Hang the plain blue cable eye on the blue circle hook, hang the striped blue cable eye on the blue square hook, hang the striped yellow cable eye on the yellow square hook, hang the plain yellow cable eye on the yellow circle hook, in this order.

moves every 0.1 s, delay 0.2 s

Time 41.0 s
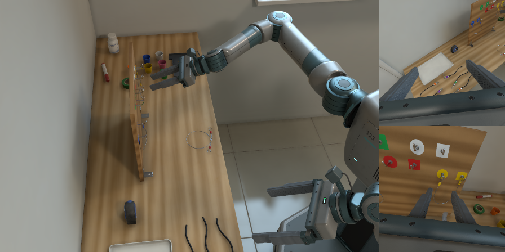C548 R465762546409541500499498600050e592733600 L544712371424560525537508592128e637727306

R537479494
R525485496
R514492498500500500500
hold
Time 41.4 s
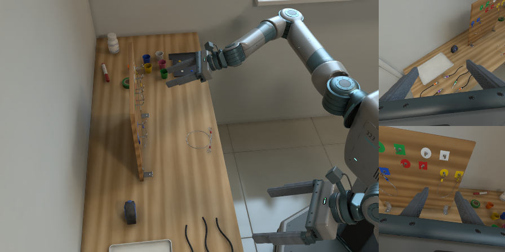C548 R480754544409541499498499600070e602733604 L544712371424560525537508592128e637727306

hold
hold
hold
hold
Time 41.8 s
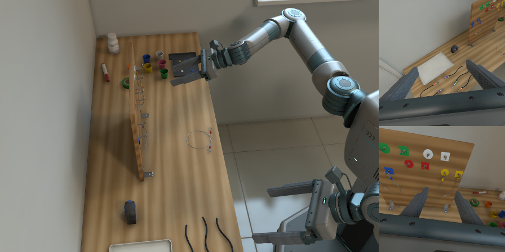C548 R483753543409541499498499600070e604733604 L543712371424560525537508592128e637727306

hold
hold
hold
hold
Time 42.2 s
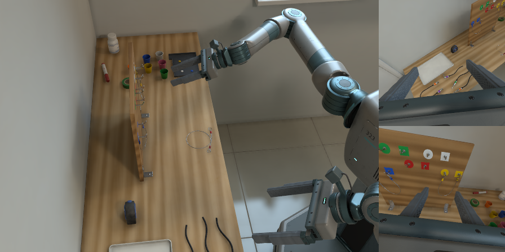C548 R483753543409541499498499600070e604733604 L544712371424560525537508592128e637727306

hold
hold
hold
hold
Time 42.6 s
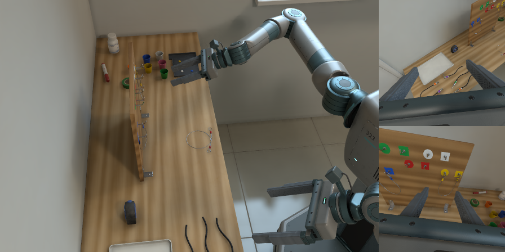C548 R483753543409541499498499600070e604733604 L544712371424560525537508592128e637727306

done
